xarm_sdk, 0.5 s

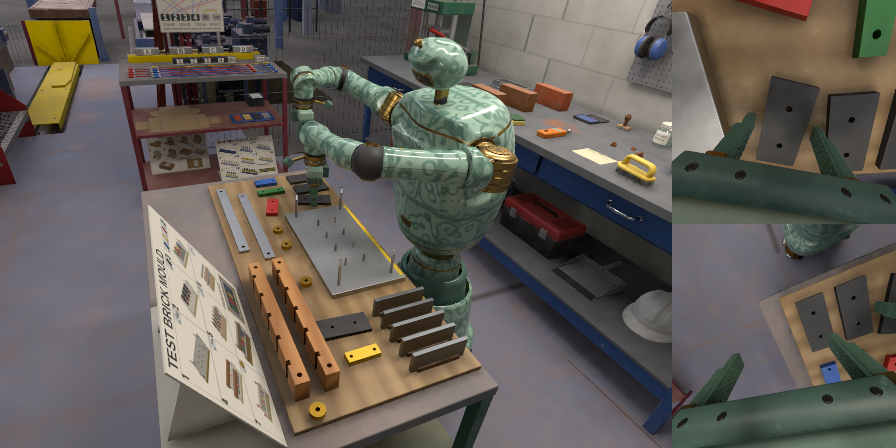R 386 -364 992, -1 -1 -100, 15 99 -1, 110. L 428 -146 888, 0 1 -100, -30 -95 -1, 71. Base. Camera 863 977 1564, -35 -76 -54, -92 39 5
right.set_servo_cartesian([386.5, -364.1, 991.9, -179.6, -0.5, 171.3])
right.set_gripper_position(850)
left.set_servo_cartesian([427.8, -145.8, 888.4, -179.6, 0.0, -17.6])
left.set_gripper_position(549)
base.move(0.0, 0.0, 0.0)

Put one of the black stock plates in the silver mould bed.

right.set_servo_cartesian([386.4, -363.9, 992.0, -179.6, -0.5, 171.3])
left.set_servo_cartesian([427.7, -145.4, 886.2, -179.5, -0.5, -17.6])
left.set_gripper_position(355)
base.move(0.2, -0.1, 0.0)
